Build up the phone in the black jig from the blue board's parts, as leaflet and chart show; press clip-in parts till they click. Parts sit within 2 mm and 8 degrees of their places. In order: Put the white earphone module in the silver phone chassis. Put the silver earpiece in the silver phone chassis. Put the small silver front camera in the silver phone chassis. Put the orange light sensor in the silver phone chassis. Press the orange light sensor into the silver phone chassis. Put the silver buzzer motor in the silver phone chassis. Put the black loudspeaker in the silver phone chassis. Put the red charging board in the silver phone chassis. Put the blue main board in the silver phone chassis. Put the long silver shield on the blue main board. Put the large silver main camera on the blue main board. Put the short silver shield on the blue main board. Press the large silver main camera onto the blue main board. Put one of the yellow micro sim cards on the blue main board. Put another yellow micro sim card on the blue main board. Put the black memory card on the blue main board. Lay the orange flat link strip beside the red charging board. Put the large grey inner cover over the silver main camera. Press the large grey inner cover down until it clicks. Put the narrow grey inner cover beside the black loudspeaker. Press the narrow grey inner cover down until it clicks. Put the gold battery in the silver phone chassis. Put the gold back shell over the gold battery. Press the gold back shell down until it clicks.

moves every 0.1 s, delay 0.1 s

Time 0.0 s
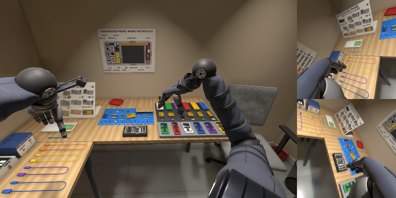C527 R524576370500600500427500568096t515488623i521606624m504606625r487607622l472604602e586589330 L420575341500600500573500431096t515512623i521394624m504394625r487393622l472396602e407538249 E454527

hold
R500498500 L500498500
R500492500e500492500 L500492500e500492500
R500484499e500484500 L500484499e500484500
R500477499e500478501 L500477499e500479500
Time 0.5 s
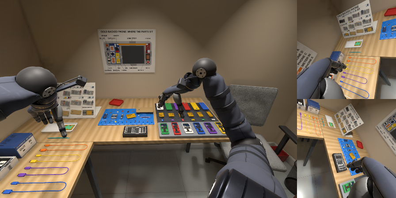C527 R524576370500600500427500568096t515488623i521606624m504606625r487607622l472604602e586590330 L420575341500600500573500431096t515512623i521394624m504394625r487393622l472396602e407539249 E454527

R500475499e500475502 L500474499e501477500
R500475500e501476501 L500475500e501477500
R500478500e500478500 L500479500e500479500
R500479500e500479500 L500480500e500479500
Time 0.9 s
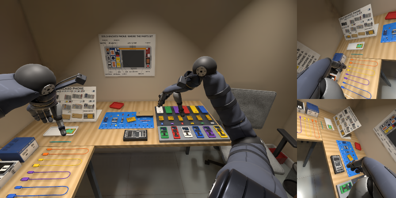C527 R524574370500600500427500568096t515488623i521606624m504606625r487607622l472604602e586589331 L420573341500600500573500431096t515512623i521394624m504394625r487393622l472396602e407538249 E454527

R500480500e500481500 L500480499e500480500
R500481499e500481500 L499480499e500481500
R500482499e500482500 L500481500e500481500
R500482500e500482500 L500482500e500481500
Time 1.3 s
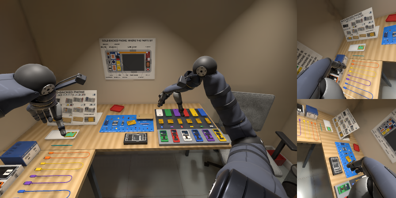C527 R524574370500600500427500568096t515488623i521606624m504606625r487607622l472604602e586588331 L420573341500600500573500432096t515512623i521394624m504394625r487393622l472396602e407538249 E454527

R500484500e499484499 L500485500e499483500
R500489500e499489497 L500490500e498487500
hold
hold
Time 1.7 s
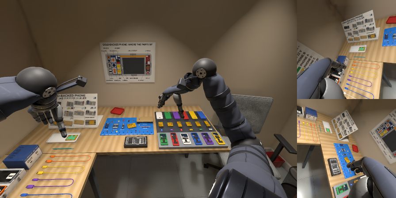C527 R524576370500600500427500569096t515488623i521606624m504606625r487607622l472604602e586590330 L420575341500600500573500431096t515512623i521394624m504394625r487393622l472396602e407539249 E454527

hold
hold
hold
L500499499 B500500497
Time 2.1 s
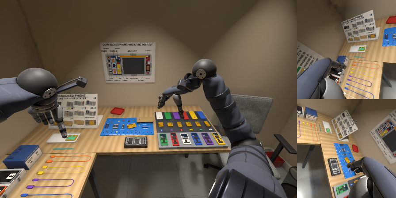C527 R524576370500600500427500568096t515488623i521606624m504606625r487607622l472604602e586589330 L420575341500600500573500431096t515512623i521394624m504394625r487393622l472396602e407538249 E454527

B500500485
B500500467
R502500500 L502500501 B500500450
R504501501 L504499502 B500500439
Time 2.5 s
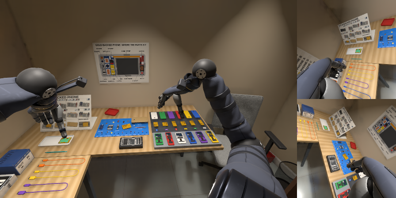C527 R524576370500600500427500568096t515488623i521606624m504606625r487607622l472604602e584589332 L420575341500600500573500431096t515512623i521394624m504394625r487393622l472396602e407538247 E454527

B500500434
L502499500 B500500434
R500499498 B500500441
L498500498 B500500453
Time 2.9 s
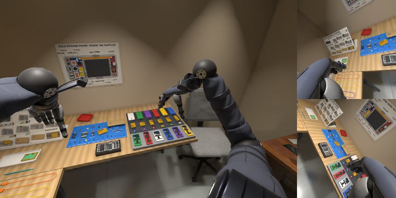C527 R524577370500600500427500568096t515488623i521606624m504606625r487607622l472604602e582590331 L420575341500600500573500431096t515512623i521394624m504394625r487393622l472396602e406538246 E454527

R498499499 B500500469
L497500499 B500500486
R496499500 L497500498 B504500494
L497500498 B512500491
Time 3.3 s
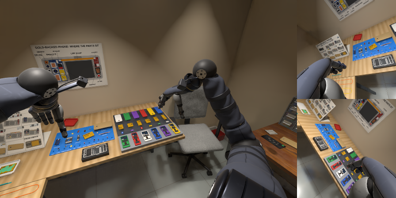C527 R524577370499600500427500568096t515488623i521606624m504606625r487607622l472604602e585590330 L420575341500600500573500432096t515512623i521394624m504394625r487393622l472396602e407538249 E454527

B522500481
R499501503 B530499472
R500502504 L500502505 B538499464
B545498458
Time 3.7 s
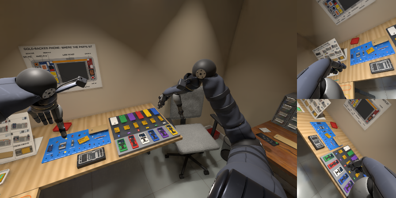C527 R524576370500600500427500568096t515488623i521606624m504606625r487607622l472604602e586589330 L420575341500600500573500432096t515512623i521394624m504394625r487393622l472396602e408538247 E454527

B552498452
R500500500 B558497446
L499501501 B563497442
B566496438
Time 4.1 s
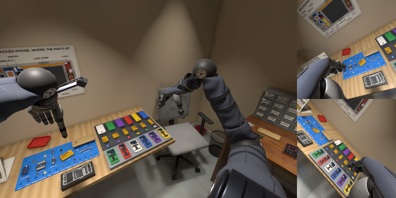C527 R524576370500600500427500568096t515488623i521606624m504606625r487607622l472604602e585590330 L420575341500600500573500431096t515512623i521394624m504394625r487393622l472396602e409538245 E454527

L500501503 B569496435
B571495434
B571495434
R501500500 B570496435
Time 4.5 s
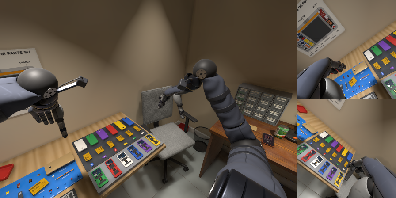C527 R524576370500600500427500568096t515488623i521606624m504606625r487607622l472604602e586590329 L420575341500600500573500431096t515512623i521394624m504394625r487393622l472396602e409538244 E454527

B569496438
B566496439
B562496442
B557497448
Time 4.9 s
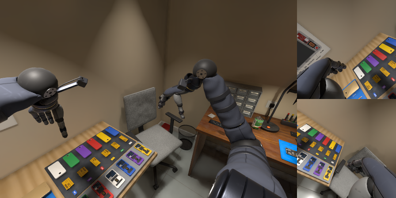C527 R524576370500600500427500568096t515488623i521606624m504606625r487607622l472604602e586590329 L420575341500600500573500431096t515512623i521394624m504394625r487393622l472396602e410538245 E454527

B551497454
B544498460
B536498467
R500499498 B528499475
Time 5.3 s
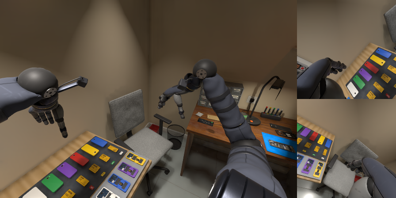C528 R524577370500600500427500568096t515488623i521606624m504606625r487607622l472604602e586590329 L420576341500600500573500431096t515512623i521394624m504394625r487393622l472396602e409538246 E454527

L501499497 B520499482
R500499498 L500499496 B511499490
hold
R501498497
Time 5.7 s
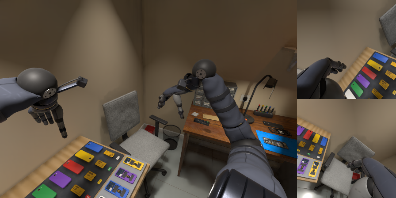C528 R524577370500600500427500568096t515488623i521606624m504606625r487607622l472604602e586589329 L420576340500600500573500431096t515512623i521394624m504394625r487393622l472396602e407538248 E454527

hold
hold
hold
R499501501
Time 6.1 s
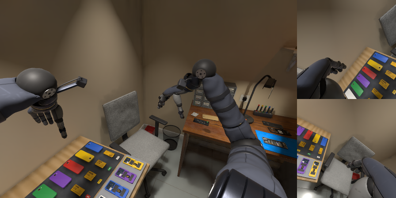C527 R524576370500600500427500568096t515488623i521606624m504606625r487607622l472604602e585589330 L420575341500600500573500431096t515512623i521394624m504394625r487393622l472396602e406538249 E454527

hold
L500499499
hold
hold
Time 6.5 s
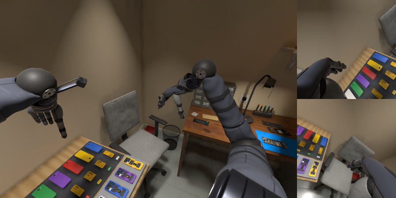C527 R524576370500600500427500568096t515488623i521606624m504606625r487607622l472604602e586589330 L420575341500600500573500431096t515512623i521394624m504394625r487393622l472396602e407538249 E454527

B500500500 E505501
E521505
E546511
E576519
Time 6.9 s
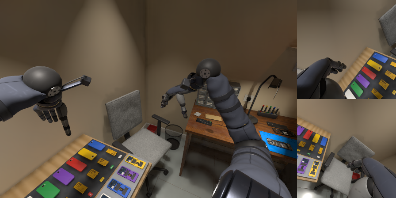C528 R530576369500600500430500572096t515488623i521606624m504606625r487607622l472604602e590589326 L425575344500600500570500428096t515512623i521394624m504394625r487393622l472396602e408538253 E456528

E606526
E631532
E650536
E662539
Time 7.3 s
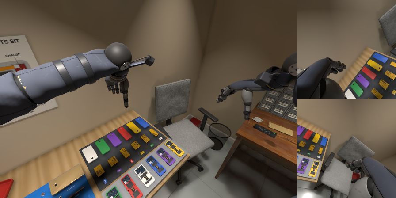C534 R589574342500600500469500595096t515488623i521606624m504606625r487607622l472604602e625587278 L484573366500600500531500405096t515512623i521394624m504394625r487393622l472396602e429535292 E482534

E666540
E663540
E651537
E633532
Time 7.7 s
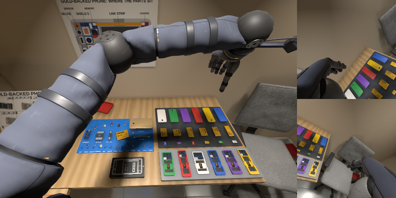C544 R643570259500600500538500593096t515488623i521606624m504606625r487607622l472604602e628583187 L579569346500600500462500407096t515512623i521394624m504394625r487393622l472396602e488531325 E523544

E608526
E578519
E546511
hold
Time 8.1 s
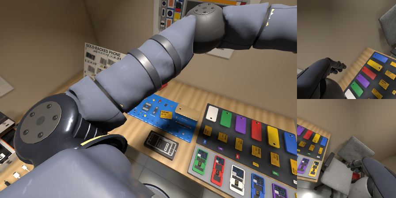C550 R642568195500600500575500567096t515488623i521606624m504606625r487607622l472604602e597581137 L622567301500600500425500434096t515512623i521394624m504394625r487393622l472396602e532529322 E549550

hold
hold
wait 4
Li499500500m500507500r500502500
Li497500500m500533494r500520501l501508504
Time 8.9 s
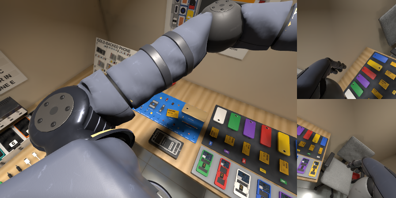C551 R640567189500600500578500563096t515488623i521606624m504606625r487607622l472604602e592580133 L625566296500600500422500437096t515512623i521394624m504394625r487393622l472396602e536529321 E551551

Li495500500m501555473r501551487l503537506
Li495500500m502550457r502562457l507561486
Lm502527461r502541448l506553460
Lr502515463l504526456
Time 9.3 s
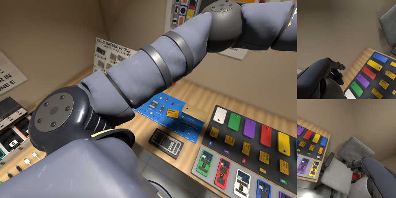C551 R640567189500600500578500563096t515488623i521606624m504606625r487607622l472604602e592580133 L625566296500600500422500437075t515512623i516395624m505448599r488446606l475436607e536529321 E551551

Lm500502493r501501487l500504474
Lm500501495l500500492
Lr500499496l501500495
Ll501499496
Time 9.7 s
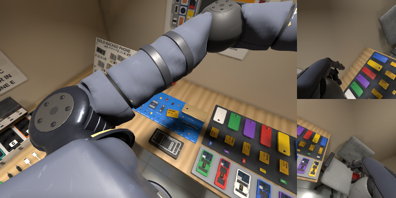C551 R640567189500600500578500563096t515488623i521606624m504606625r487607622l472604602e592580133 L625566296500600500422500437071t515512623i515395624m506457577r490460570l478462564e536529321 E551551

Lm500500499r500500498l500499497
Lr500500499
hold
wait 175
R497504506501493499500e497501498 L497501503494500495500t500493502i500513502
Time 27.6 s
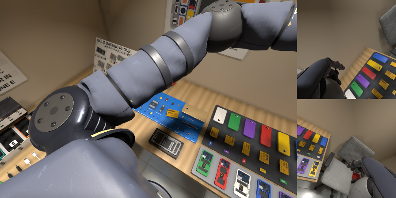C551 R640567189500600500578500563096t515488623i521606624m504606625r487607622l472604602e592580133 L625566296500600500422500437071t515512623i515395624m506457575r490460566l479461560e536529321 E551551

R493508513501486498500e493503495 L494502506487499490500t500488501i500517498
R488513521502484498500e493507498 L491502509484499489500t500489501i500515496
R485517527502484498500e495512503 L490501509484499489500t500490499i500512486
R482523533502484499500 L490503509484499489500t500491494i501512485
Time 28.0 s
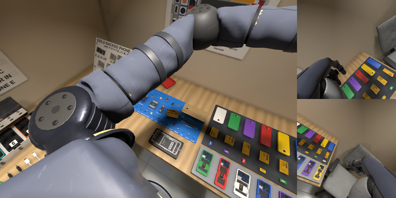C551 R637572195502600502564497576096t515488623i521606624m504606625r487607622l472604602e590582132 L623567297513598483423499436050t515500625i515413621m506457575r490460566l479461560e531533330 E551551

R480526537502484499500 L490504508484499489500t500489488i501511489
R479528540502484499500 L489504509484499490500t500489484i501510496
R478528541503484499500 L488505510483499490500t501489487i502510499
R478529542503483499500 L487505512483499490500t501488493i501511500
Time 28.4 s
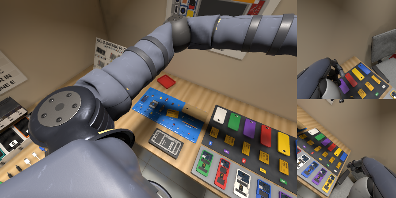C551 R628583211503600505544494589096t515488623i521606624m504606625r487607622l472604602e589587134 L619568300529588461424497436028t516486611i517428608m506457575r490460566l479461560e520542342 E551551

R478529542503483499500 L485506512483499491500t501490498i501505500
R479530541503484499500 L485506512483499491500t501490500i500504500
R479531540503484499500 L485506512483499491500t501493500
R480533540503484500500 L484507513483499491500i500501500
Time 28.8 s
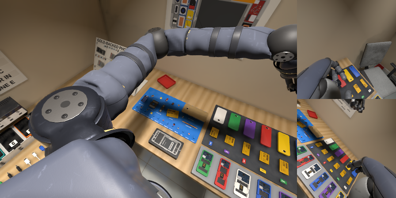C551 R619596229502600509521490597096t515488623i521606624m504606625r487607622l472604602e590591137 L614570304541570442424491436012t517473607i518436608m506457574r490460566l479461560e507554351 E551551

R480534540503484500500e504521523 L483507513483500492500t500501498i501505498m500500499r500500499l500500499
R480535539504484500500e501526527 L483507514482500492500t500501500i500501500m500499500r499500500l501500500
R481535538504484500500e500526528 L483507514482499492500t500499499i500503499r499500500
R482536536503484500500e499525529 L483508513482499493500t500492498i501507497m500500498r500500498l500500498
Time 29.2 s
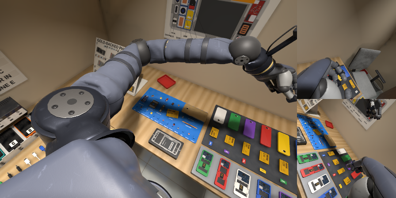C551 R610611246499599514497486599096t515488623i521606624m504606625r487607622l472604602e592598146 L607572309549548427423485438009t517472606i518438608m506456574r490460566l479461559e492565355 E551551

R482537536503484500500 L484507512482499493500t500499500i500501500m500500501r501500500l500501500
R482539535503484500500 L484508513482499493500t500500501i499497501m500500501l500500501
R483540534503484501500 L484509512482499493500i499495502
R484541533503484501500 L484508512482499494500
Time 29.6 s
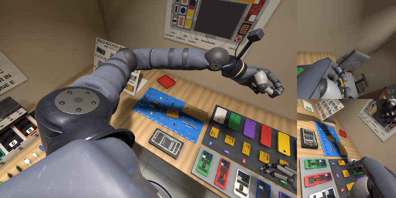C551 R602627261495598517474482595096t515488623i521606624m504606625r487607622l472604602e591608159 L600574315554522419422477442006t517469606i518439607m506456574r491460566l479461559e479573356 E551551

R484541531503484501500 L484508512482500494500
R485539528503484501500 L484507512482500494500
R488536525502484500500 L484508511481499495500
R490531521502484501500 L484508511481499495500
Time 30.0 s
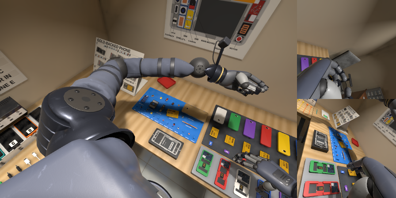C551 R595644274489598519452478585096t515488623i521606624m504606625r487607622l472604602e589615172 L593576320556495417420469448007t517469606i518438608m506456574r491460566l479461560e469582354 E551551

R492526517503484501500 L484508511481499495500
R493520513503484501500 L484507510481499496500
R495515510502485501500 L485507510481499496500
R498508506501491501500 L485507510481499496500
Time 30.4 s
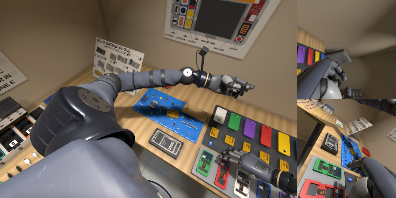C551 R591655281483597518433475570096t515488623i521606624m504606625r487607622l472604602e589618184 L586578325556469423419461457007t517469606i518438608m506456574r491460566l479461560e461595346 E551551

L485507510481499496500
R500500499 L485506508481499496500
R500500499500500500500 L486506507481499497500
L487506507481499497500
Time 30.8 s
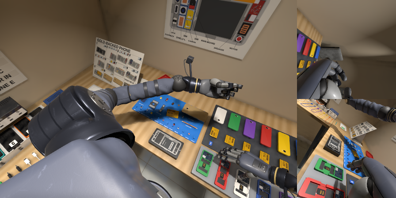C551 R591656282481597518430474567096t515488623i521606624m504606625r487607622l472604602e589617188 L580581329555446437417454467007t517469606i518438608m506456574r491460566l479461560e456607336 E551551

L488505507481499498500
L489505507481500498500
R500499500 L489505506481500498500
L489505505481499499500
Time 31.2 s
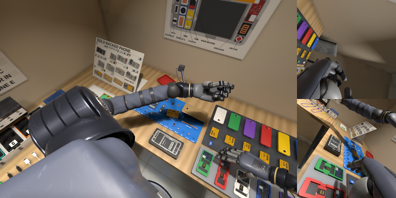C551 R591656282481597518430474566096t515488623i521606624m504606625r487607622l472604602e589617188 L575582333554429455416449480007t517469606i518438608m506456574r491460566l479461560e452614327 E551551

L490504504481499499500
L491503504481499499500
L492503503481499500500
L493503503481499500500
